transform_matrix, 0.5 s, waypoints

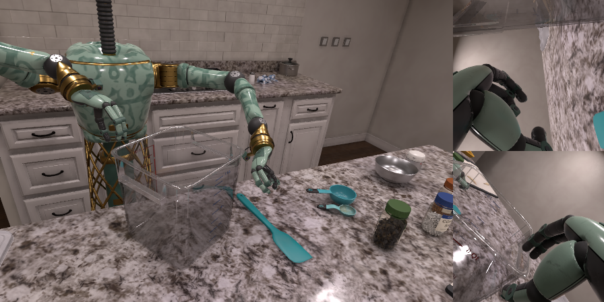R 439 -33 254, 35 20 -91, 79 46 41, 45, tips 13 11 104, 18 69 105, 3 68 105. L 587 307 128, 71 24 -66, -53 80 -28, 23, tips 13 -15 91, 13 -64 92, 5 -37 62. Camera 1053 -68 529, -79 40 -45, 42 91 8
right matrix: -0.502 0.790 0.352 0.439 0.865 0.458 0.205 -0.033 0.000 0.408 -0.913 0.254; gripper: 0.045; thumb: 0.013 0.011 0.104; index: 0.018 0.069 0.105; middle: 0.003 0.068 0.105
left matrix: -0.456 -0.535 0.712 0.587 -0.553 0.796 0.244 0.307 -0.697 -0.282 -0.659 0.128; gripper: 0.023; thumb: 0.013 -0.015 0.091; index: 0.013 -0.064 0.092; middle: 0.005 -0.037 0.062

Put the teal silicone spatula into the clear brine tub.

right matrix: -0.502 0.790 0.352 0.438 0.865 0.458 0.205 -0.034 0.001 0.407 -0.913 0.252; gripper: 0.046; thumb: 0.013 0.010 0.104; middle: 0.003 0.069 0.105
left matrix: -0.691 -0.116 0.713 0.517 -0.085 0.993 0.079 0.317 -0.718 -0.006 -0.696 0.033; thumb: 0.013 -0.014 0.091
